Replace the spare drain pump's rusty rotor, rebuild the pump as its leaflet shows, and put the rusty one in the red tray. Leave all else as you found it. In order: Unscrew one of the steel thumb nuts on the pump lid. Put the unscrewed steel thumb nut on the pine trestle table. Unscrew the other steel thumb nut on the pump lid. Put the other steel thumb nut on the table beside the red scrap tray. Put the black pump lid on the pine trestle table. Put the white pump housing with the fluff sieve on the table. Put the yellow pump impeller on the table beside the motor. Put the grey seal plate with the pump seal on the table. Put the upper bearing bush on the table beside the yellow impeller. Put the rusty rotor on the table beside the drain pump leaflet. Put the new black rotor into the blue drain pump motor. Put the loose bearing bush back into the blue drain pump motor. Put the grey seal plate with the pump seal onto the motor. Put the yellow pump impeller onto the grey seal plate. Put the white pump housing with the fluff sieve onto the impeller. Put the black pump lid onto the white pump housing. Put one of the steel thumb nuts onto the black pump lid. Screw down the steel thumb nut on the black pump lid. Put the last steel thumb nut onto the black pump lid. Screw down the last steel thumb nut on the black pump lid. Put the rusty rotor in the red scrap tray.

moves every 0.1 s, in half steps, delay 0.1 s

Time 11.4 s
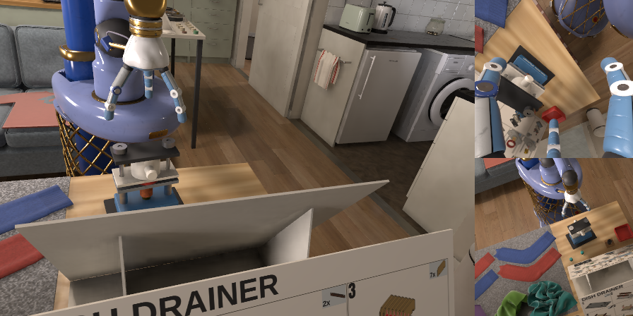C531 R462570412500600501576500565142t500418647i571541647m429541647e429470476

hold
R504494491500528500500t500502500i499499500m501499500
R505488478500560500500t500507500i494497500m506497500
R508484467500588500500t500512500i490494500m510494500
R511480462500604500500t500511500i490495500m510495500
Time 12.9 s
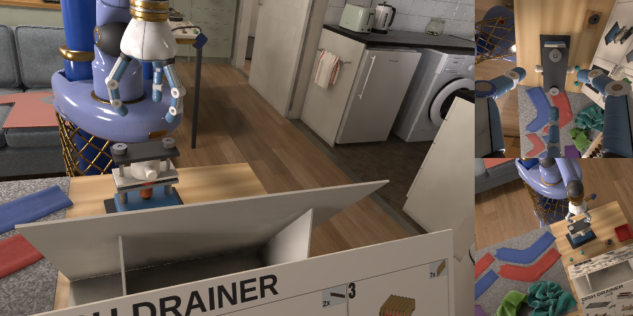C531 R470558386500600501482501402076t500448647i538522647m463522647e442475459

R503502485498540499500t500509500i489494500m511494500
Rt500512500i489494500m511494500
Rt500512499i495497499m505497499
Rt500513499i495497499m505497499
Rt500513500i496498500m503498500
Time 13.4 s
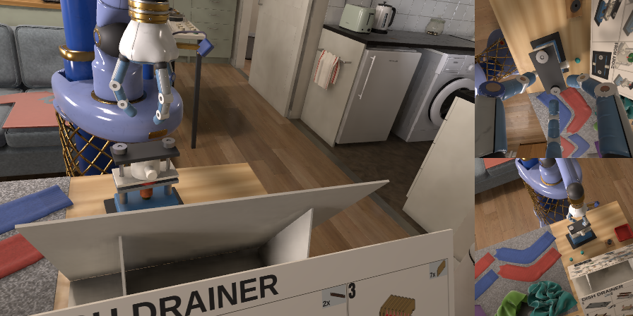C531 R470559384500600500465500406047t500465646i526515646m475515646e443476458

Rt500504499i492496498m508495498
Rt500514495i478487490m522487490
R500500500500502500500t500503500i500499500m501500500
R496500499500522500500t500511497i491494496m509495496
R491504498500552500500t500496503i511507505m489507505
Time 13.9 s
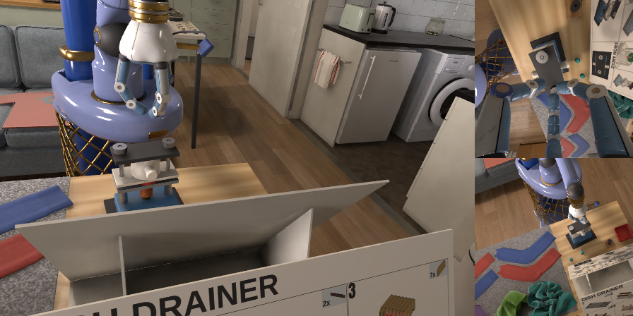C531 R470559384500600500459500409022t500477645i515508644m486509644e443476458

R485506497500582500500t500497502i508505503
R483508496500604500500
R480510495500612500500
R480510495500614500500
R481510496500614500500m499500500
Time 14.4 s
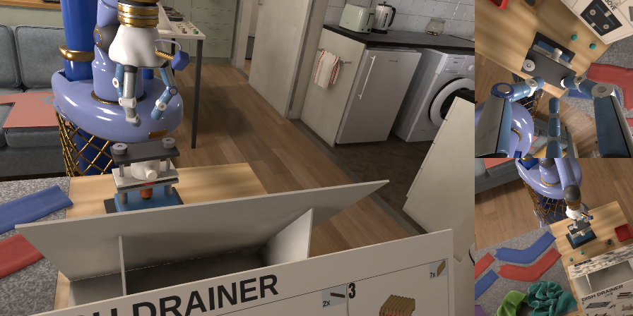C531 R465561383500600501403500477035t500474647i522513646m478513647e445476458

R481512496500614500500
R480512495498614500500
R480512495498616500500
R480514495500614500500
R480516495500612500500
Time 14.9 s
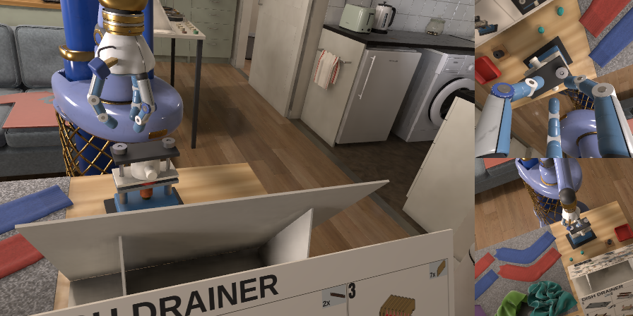C531 R460565382500600501433499574036t500474647i522513647m478513647e448478458

R483518496500600500500
R485518499500578500500e525510500
R491512498498548500500e523508501
R498506499498520500500
hold
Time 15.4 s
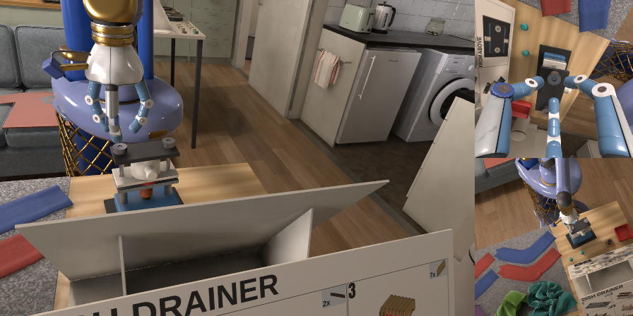C531 R457568381500600500486500599036t500474647i522513647m478513647e453479458

hold
R500508500
R500518500e516508496
R500528500e525514494
R500534500500498500500
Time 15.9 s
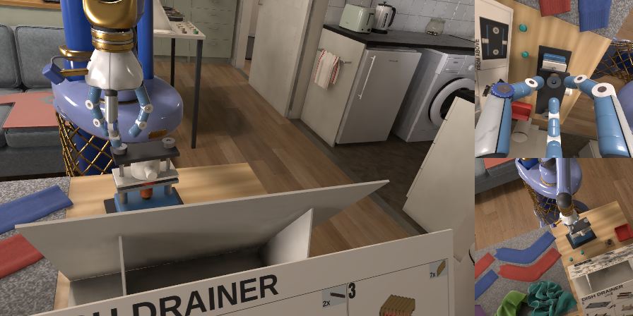C531 R457572381500600500487500599036t500474647i522513647m478513647e456481457

R500530500
R498522500
R500510500
hold
hold
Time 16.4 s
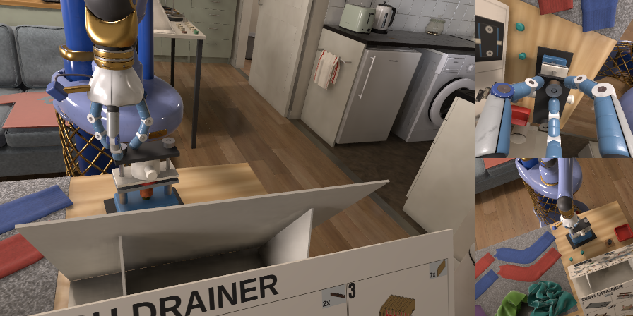C531 R457577381500600500486500599036t500474647i522513647m478513647e458482456

Rt500506500i496498500m504498500
hold
Ri496498500m504498500
Rt500506500i496497500m504497500
Rt500505500i496497500m504497500
Rt500501500i496497500m504497500
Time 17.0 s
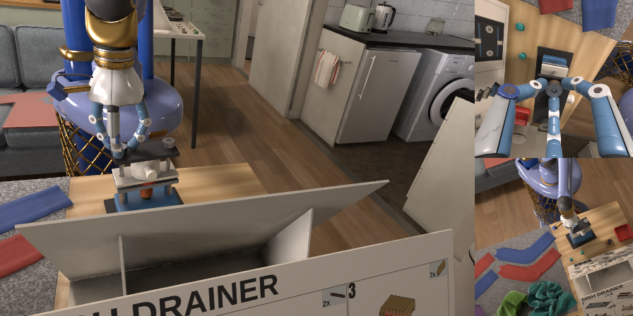C531 R457577381500600500486500599024t500481647i518510647m482510647e457482456

Ri500500499m502499500
Rt500506497i495497497m505497497
Rt500511496i490494495m509495495
Rt500511495i488493494m510494494
Rt500509496i491494496m508495496
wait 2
R500500500500482500500
R500500500500464500500i491493496
R500498500500448500500m509495496
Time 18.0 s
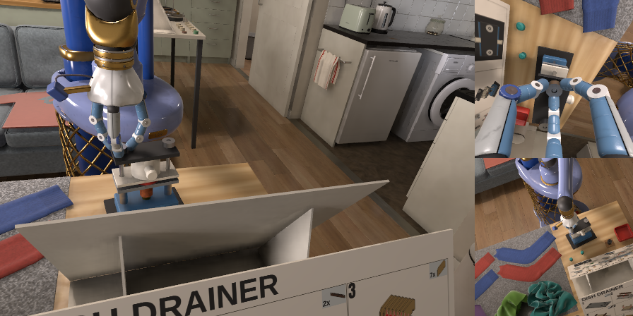C531 R457577381500600500477500597020t500483647i516510646m484509646e456482455

R500500500500434502500
R500500500500418502500i491493495
R500500500502406500500
R500500500502396500500t500511495i489491494m511494494
R500500500500390500500t500512495i488491493m513493493
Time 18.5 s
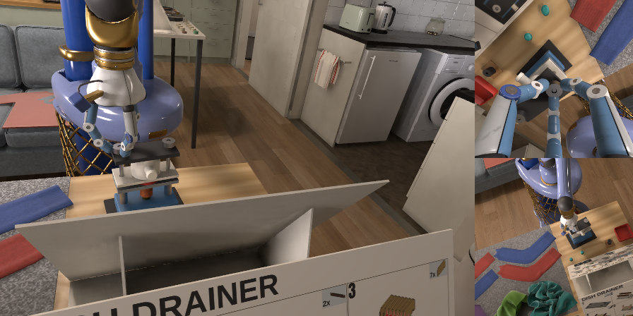C531 R457577381500600501425499566020t500483647i516510646m484509646e452481454

R500500500500388500500i488490493
R498500500502386500500
R500500500502386500500
R500500500500386500500
R500500500500386500500
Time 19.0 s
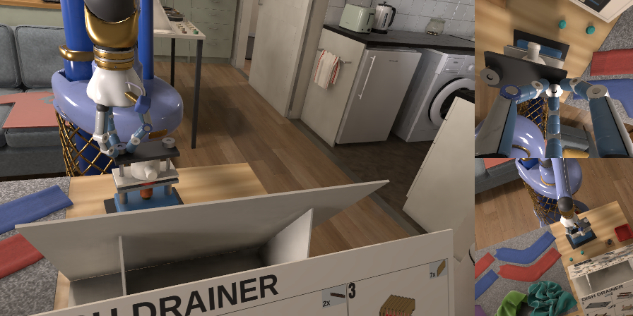C531 R457577381500600501405500468020t500483647i516510646m484509646e446479453

R500500500502386500500
R500500500502386500500
R500500500500386500500
R500500500500384500500
R500500500502386500500
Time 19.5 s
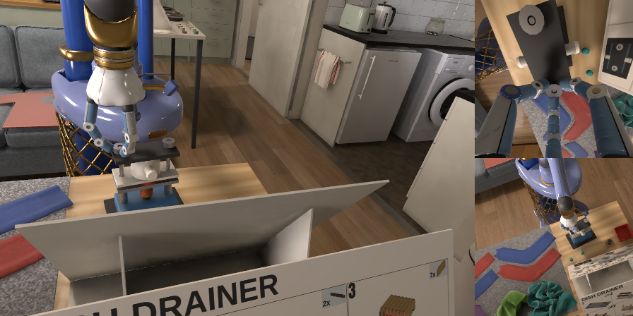C531 R457577381500600500480500402020t500483647i516510646m484509646e441478452

R500500500502386500500
R500500500500386500500
R500500500500386500500
R500500500500388500500
R502500500502384500500
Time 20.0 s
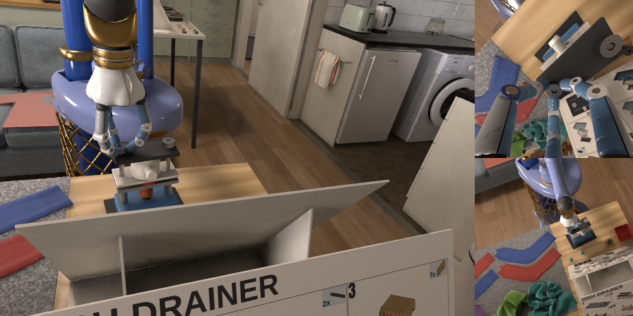C531 R457577381500600501582500443020t500483647i516510646m484509646e436478451

R502500500502386500500
R500500500500386500500
R500500500500386500500
R500502500500386500500i489490493
R500502500500388500500
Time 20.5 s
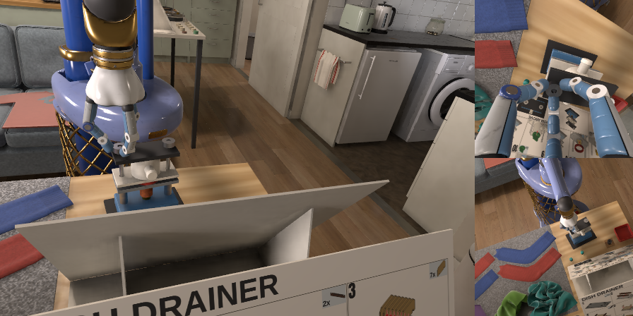C531 R457577381500600501590500544020t500483647i516509646m484509646e432478449

R500500502500386500500
R500500502502384500500
R500502500502384500500
R500502500500390500500
R500500502500414500500
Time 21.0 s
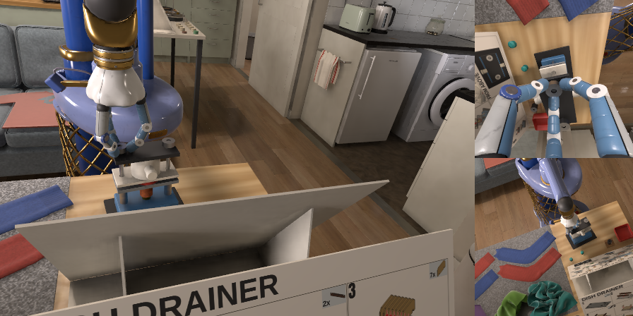C531 R457577381500600501506499600020t500483647i516509646m485509646e428478448

R500502502500438500500
R500504502502450500500e456510480
R500506502502454500500e419522464
R500504500502460500500m510492494e412528462
R500502500500476498500
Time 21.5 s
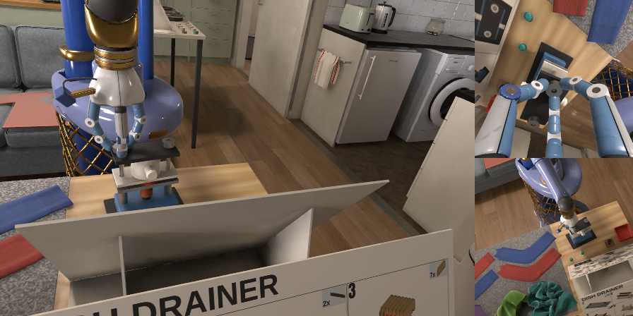C531 R457577381499600501456499590019t500483647i517508646m486509645e419480444

hold
hold
R500502500502504500500t500511495i489492494m510492495e492506492
R500502500500512500500t500505498i495496498m505496498e487508491
R500502500500554500500t500499500i500500501m499500500
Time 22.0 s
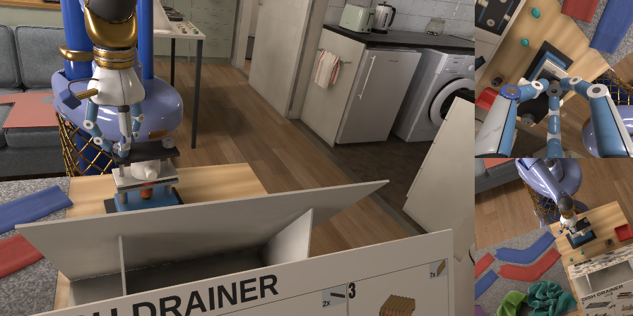C531 R457576381500600501447500585020t500483647i517509646m485509646e412482441

R500500502500596500500i501501500m499500500
R500496500500618502500t500498500i501501500m498500500
R500492500500622502500i502501499m498501499
R500490500500622500500t500497500i503502500m497502500
R500492502498620500500t500493499i506504500m494503500
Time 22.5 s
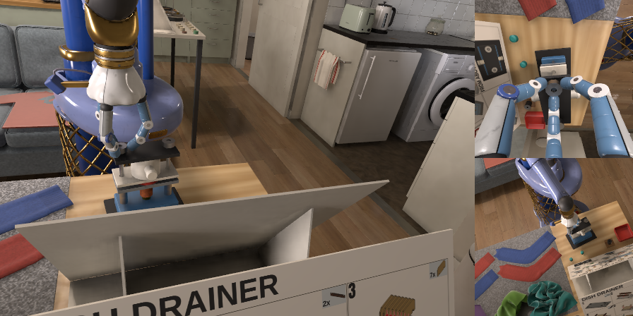C531 R457575381500600501536499593025t500479647i519510646m483510646e418480444

R498494500498618500500i504503500
R500494500500620500500t500496499i502502500
R500496500500620500500m498501501
R500500500500620500500
R500500500500620500500
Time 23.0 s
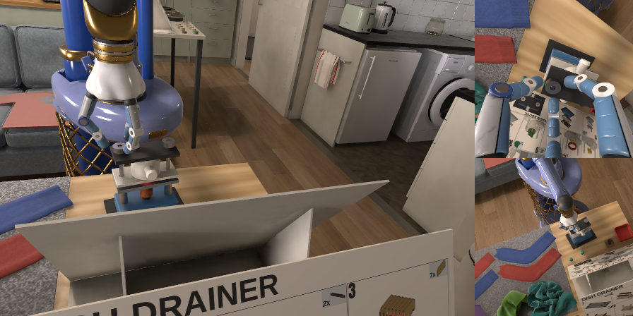C531 R457574381500600501600500509037t500473646i523513646m477513646e424478447

R500498500500618500500
R500498500500620500500
R500500500500620500500
R500500500500620500500
R500500500498622500500
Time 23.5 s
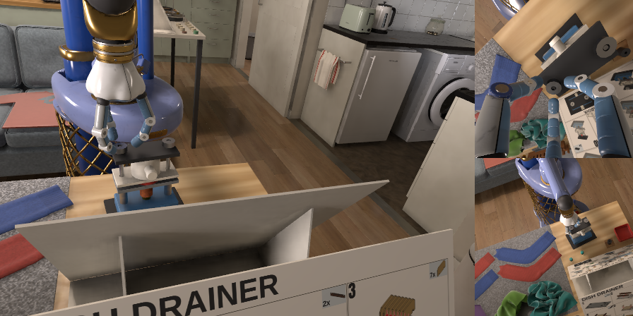C531 R457574381500600501562501422037t500473646i523513646m477513647e428478449

R500500500498622500500
R500500500500620500500e509500502
R500500500500620500500
R498500500500620500500
R500498500500620500500
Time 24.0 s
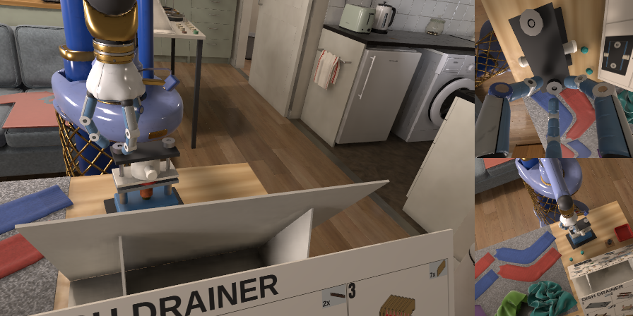C531 R457574381500600501447501415037t500473646i523513646m477513647e433477450

R500500500500618500500
R500504500498620500500
R500506500498620500500t500502500i498499500m502499499
R500506500500620500500i497499499m504498498
R500506500500618500500t500505499i493496498m508495497
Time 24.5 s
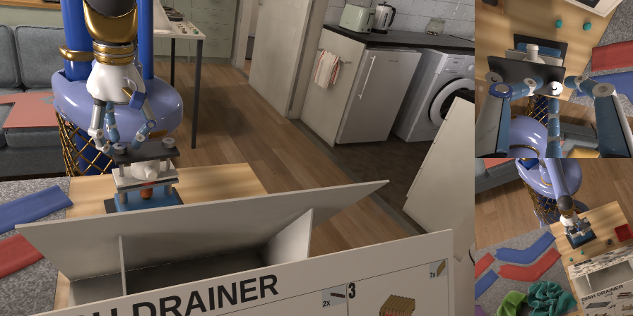C531 R457575381500600501401500510036t500474646i522513646m478513646e437478451

R500508500498620500500t500501500i499500500m501500500
R500508500498616500500t500503499i496498499m504498499
R500504500500592500500t500499501i503502502m497502502
R500500500500564500500e504502499
R500500502500552500500i503501501e513502503
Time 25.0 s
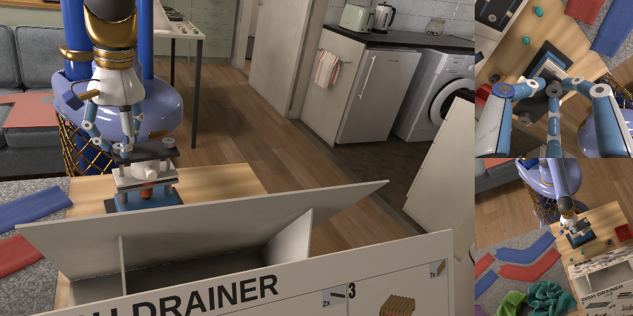C531 R457577381500600501447500585027t500477646i518511645m482510645e441478452

R499502502500550502500e554510511
R500500500500544502500t500504500i496498500m503498500e580516517
R502496500500526500500t500505500m504497500e559514514
R500496498500510500500t500505500i496498500m504497500
Rt500505500i495497500m505498500
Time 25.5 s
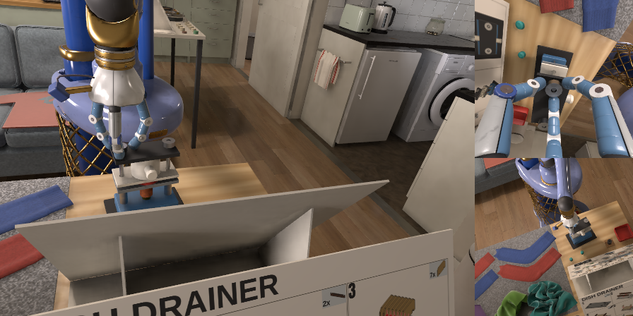C531 R457577381500600501485499599026t500479647i518511647m482510647e453481455

Rt500500499i495497500m505498500
Rt500502499i499499499m501499499
Rt500505498i494496497m505497497
R500502500500486500500t500510496i490494494m510494494
R498500500500442500500t500511495i487493493m513493493
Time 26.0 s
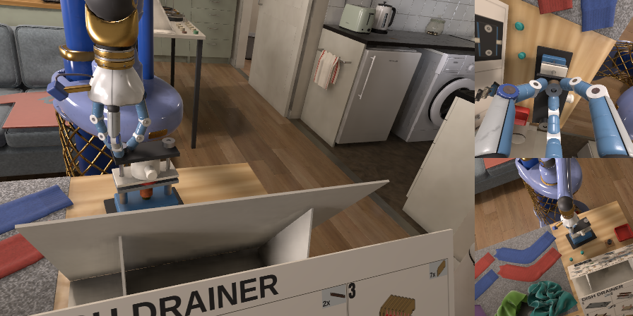C531 R457577381500600501485499599021t500481647i516510647m484509646e453481455

R498500500500400500500t500510496
R500500500500382500500i489492494
R500500500500380500500
R500500500500380500500i490491494
R500500500502380500500
